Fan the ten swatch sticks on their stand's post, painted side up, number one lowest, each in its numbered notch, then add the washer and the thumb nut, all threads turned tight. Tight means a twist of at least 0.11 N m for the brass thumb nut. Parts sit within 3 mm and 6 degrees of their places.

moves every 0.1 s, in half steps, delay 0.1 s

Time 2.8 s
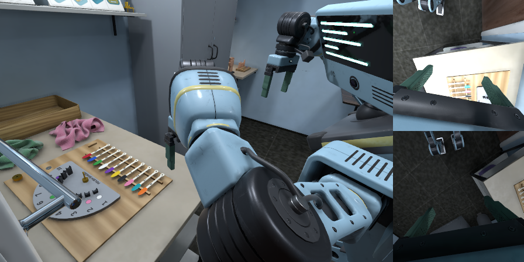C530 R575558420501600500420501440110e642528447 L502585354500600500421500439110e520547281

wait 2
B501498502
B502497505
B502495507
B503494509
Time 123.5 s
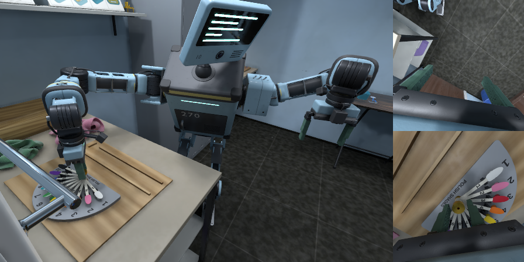C530 R413625379500600500548500412037e382566450 L610585387500600500599500483110e651546450

R500500500500390500500e499504502
R500500500500390500500
R500500500500392500500
R500502500500392500500e502504499
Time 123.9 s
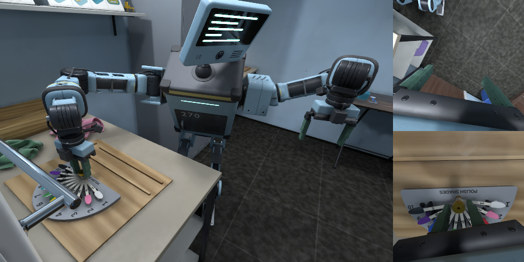C530 R413625378500600500597500475037e382567450 L610585387500600500599500483110e651546450

R500500500500392500500
R500498500500392500500
R500500500500390500500e498500499
R500502500500390500500
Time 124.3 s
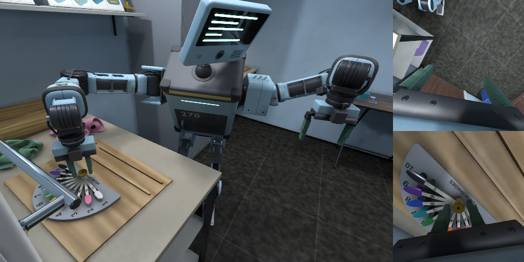C530 R413625379500600500585500553037e382569450 L610585387500600500599500483110e651546450

R500500500500392500500
R500500500500392500500e499500498
R500500500500392500500
R500500500500390500500
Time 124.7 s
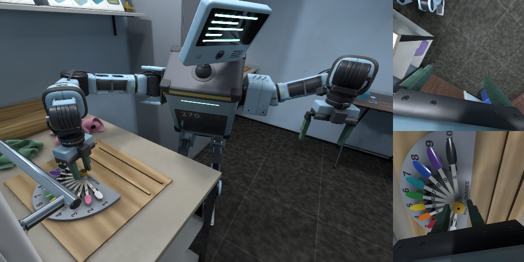C530 R413625378500600500520500598037e382569450 L610585387500600500599500483110e651546450

R500500500500390500500e499504502
R500500500500392500500
R500500500500392500500
R500502500500392500500e499502502
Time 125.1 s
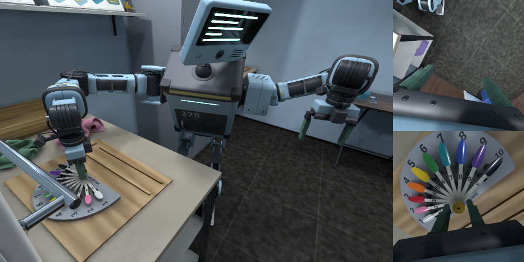C530 R414625378500600500442500581037e382570449 L610585387500600500599500483110e651546450

R500500500500392500500 Le501506498
R500500500500392500500
R500500500500396500500e499502502
R500500500500420500500
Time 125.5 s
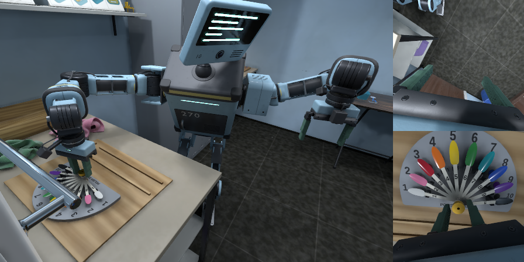C530 R413625379500600501401500514037e382571449 L610585387500600501599500483110e651547449

R500500500500458500487
R500502500500522500500
R499500498500580500500e500496500
R500500500500606500500
